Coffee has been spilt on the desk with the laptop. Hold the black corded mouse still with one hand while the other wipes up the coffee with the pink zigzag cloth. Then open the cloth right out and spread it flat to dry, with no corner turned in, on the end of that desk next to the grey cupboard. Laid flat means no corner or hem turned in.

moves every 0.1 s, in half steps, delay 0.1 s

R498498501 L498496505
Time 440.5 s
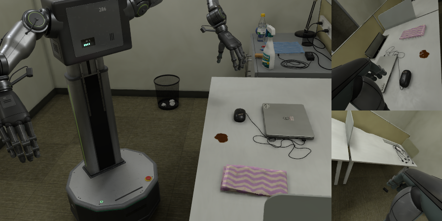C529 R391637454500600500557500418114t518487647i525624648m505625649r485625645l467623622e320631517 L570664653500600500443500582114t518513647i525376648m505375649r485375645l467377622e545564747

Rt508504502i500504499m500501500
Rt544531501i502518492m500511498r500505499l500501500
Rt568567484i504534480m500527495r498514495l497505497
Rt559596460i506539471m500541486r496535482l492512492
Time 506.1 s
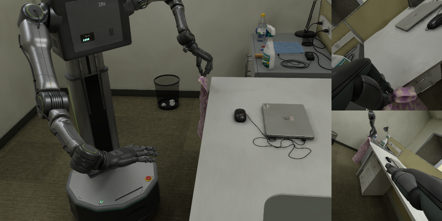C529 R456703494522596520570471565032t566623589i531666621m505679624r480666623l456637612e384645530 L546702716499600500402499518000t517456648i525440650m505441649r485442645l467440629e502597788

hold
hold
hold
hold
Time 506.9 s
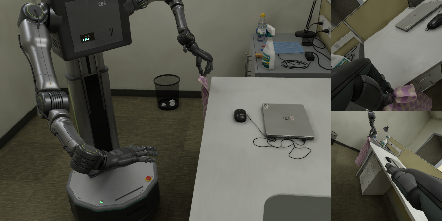C529 R456703494522596520570471565032t566623589i531666621m505679624r480666623l456637612e384645530 L546702716499600500402499518000t517456648i525440650m505441649r485442645l467440629e502597788

hold
hold
hold
hold
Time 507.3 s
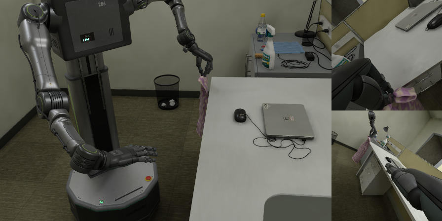C529 R456703494522596520570471565032t566623589i531666621m505679624r480666623l456637612e384645530 L546702716499600500402499518000t517456648i525440650m505441649r485442645l467440629e502597788

hold
hold
hold
hold
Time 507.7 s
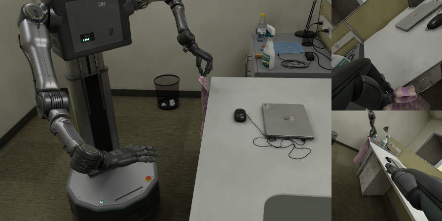C529 R456703494522596520570471565032t566623589i531666621m505679624r480666623l456637612e384645530 L546702716499600500402499518000t517456648i525440650m505441649r485442645l467440629e502597788

hold
hold
hold
hold
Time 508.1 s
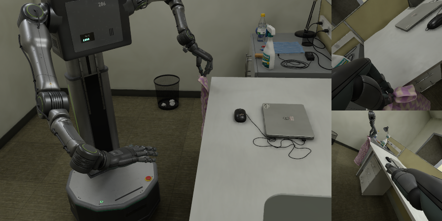C529 R456703494522596520570471565032t566623589i531666621m505679624r480666623l456637612e384645530 L546702716499600500402499518000t517456648i525440650m505441649r485442645l467440629e502597788

hold
hold
hold
hold
